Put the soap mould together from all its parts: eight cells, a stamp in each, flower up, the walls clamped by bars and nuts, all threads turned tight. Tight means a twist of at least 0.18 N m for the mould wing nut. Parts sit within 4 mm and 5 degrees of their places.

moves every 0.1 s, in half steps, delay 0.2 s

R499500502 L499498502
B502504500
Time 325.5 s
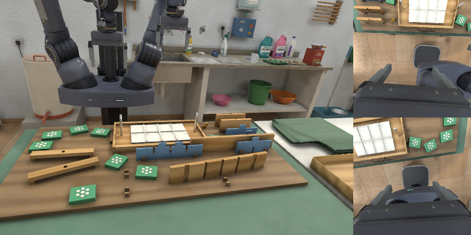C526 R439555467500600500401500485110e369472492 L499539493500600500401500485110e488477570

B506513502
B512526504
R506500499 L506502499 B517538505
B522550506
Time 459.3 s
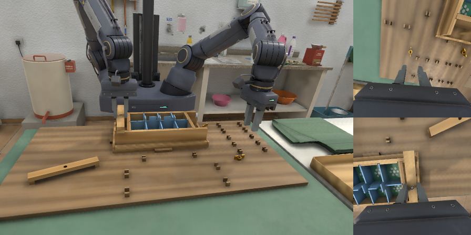C526 R458588424500600500402500479024e417477465 L566581406500600500469500595030e576502481

R499510502
R499508502
R499508502
R499508502
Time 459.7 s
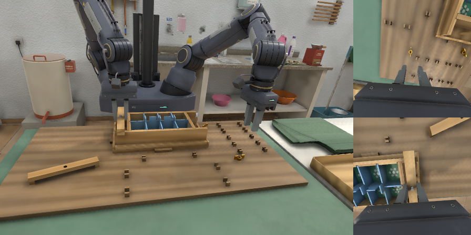C526 R458590424500600500402500479024e417477464 L566582406500600500469500595030e576502481

R499508502
R499504502
hold
R499498502
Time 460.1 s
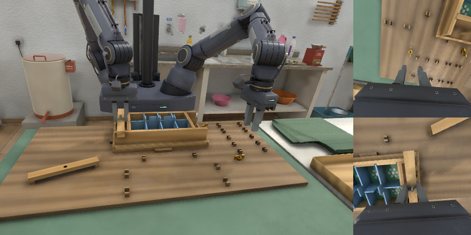C526 R458592424500600500402500479024e418478463 L566581406500600500469500595030e576502481

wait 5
R499500502500500500510
hold
hold
hold
R499488502
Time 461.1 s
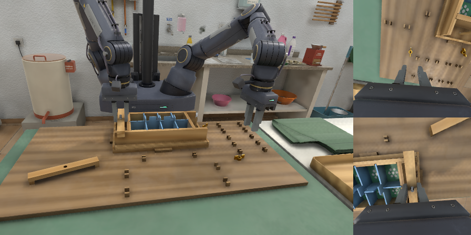C526 R458592424500600500402500479032e418478463 L566581406500600500469500595030e576502481

R498468503
R492456491500508500500
R481454471500522500500
R466468442501542498503
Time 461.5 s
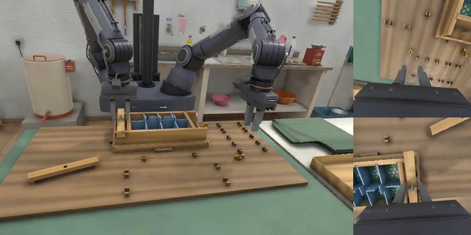C526 R458589424500600500402500479034e417477464 L567582405500600500469500595030e576502481

R451490419501560498500
R440510403500572500500
R437522396500578500500
R437530396500578500500
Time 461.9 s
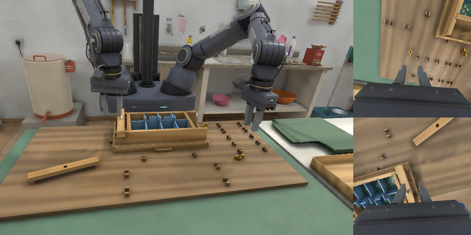C526 R451583411500600500401500512035e416478462 L566581406500600500469500595030e576502481

R441536399499574502500
R441542402497572500500
R444550404497570500500
R453550423498558499500
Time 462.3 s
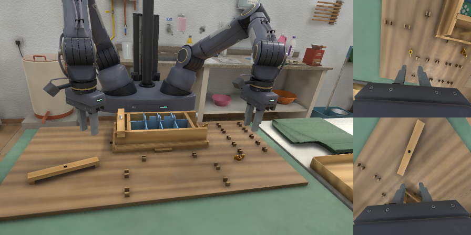C526 R440588392500600501418500557037e419485452 L566581406500600500469500595030e576502481

R468544449498540499500
R483532472497522500500
R494518491
R500510500
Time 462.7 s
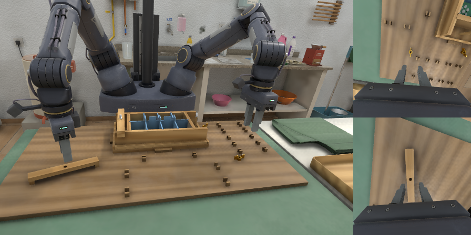C526 R430598375501600500447500585037e421496440 L566582405500600500469500595030e576502481

R500502503500500500500
hold
hold
hold
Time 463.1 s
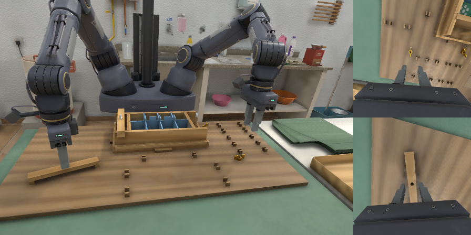C526 R430601374500600500450500587037e421498439 L566581406500600500469500595030e576502481

R499510502
R499520502
R500526503
R500522503
R500516503
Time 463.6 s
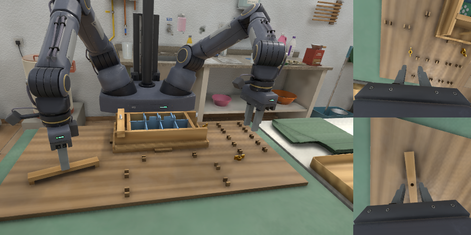C526 R430603374500600500450500587037e422499438 L566581406500600500469500595030e576502481

R499508502500500500464
hold
hold
hold
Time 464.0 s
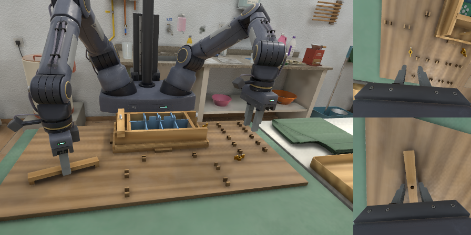C526 R430607374500600500450500587037e422500436 L566581406500600500469500595030e576502481

hold
hold
hold
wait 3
R499496502
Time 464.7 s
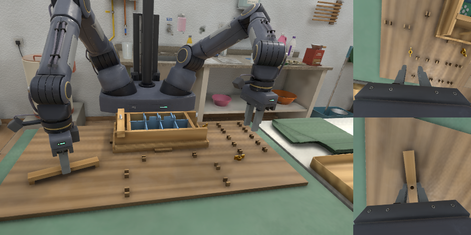C526 R430607374500600500450500587024e422500436 L566581406500600500469500595030e576502481

R499476502
R502450504
R513422512498494499500
R532408524500488500500
R561412542500478500500
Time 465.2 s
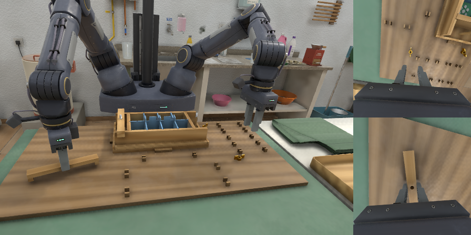C526 R430601374500600500450500587024e422496440 L566581405500600500469500595030e576502481

R586428559502468501500
R600446569500462500500
R607456574500460500500
R608466575500458500500
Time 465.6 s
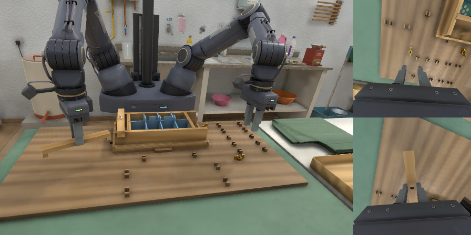C526 R441586382500600499438501579024e424488448 L566581406500600500469500595030e576502481

R608472575502458501500
R610478577503458500500
R612480578501458498500
R612484578500458500500
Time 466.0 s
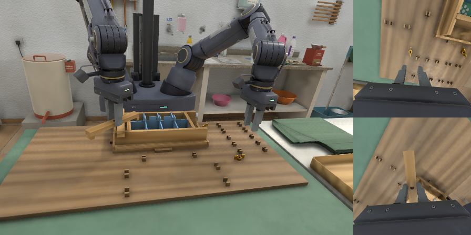C526 R463578396500600499418500558024e429481457 L567581406500600500469500595030e576502481

R608488575500460500500
R611492575500458500500e544506505
R610496574501458498500
R612500578501458498500
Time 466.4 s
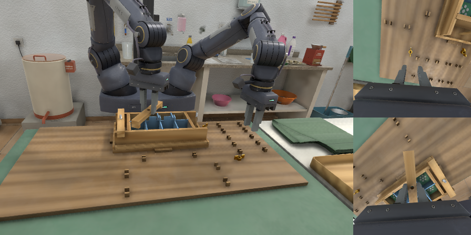C526 R489575414500600500404500527024e439480461 L567582406500600500469500595030e576502481

R612506578501458498500
R607516574500460500500
R602524571498462499500
R575532553498472499500
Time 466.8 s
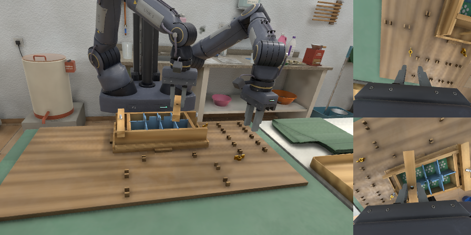C526 R510575427500600500400500502024e448482462 L567582406500600500469500595030e576502481

R543534532500482497500
R516526515501492498500
R502512504
hold
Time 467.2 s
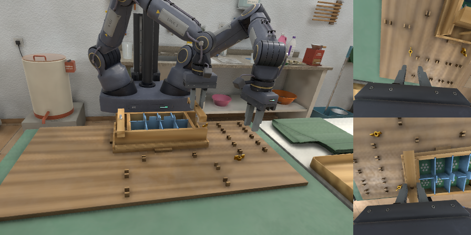C526 R526582438500600500402500480024e460487463 L567582406500600500469500595030e576502481

hold
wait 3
R497500500
R497504500
R496508499
